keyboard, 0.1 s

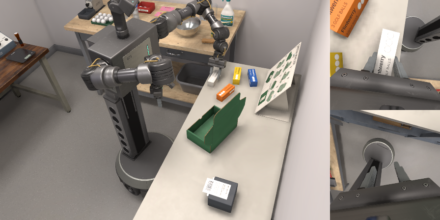R -150 1150 1177, 0 100 0, 1 0 -100, 50. L 204 1258 1488, -21 91 -37, -88 0 48, 43. Base. Camera 1292, -8 72 69, 99 11 0

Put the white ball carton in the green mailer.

L> r23 x10
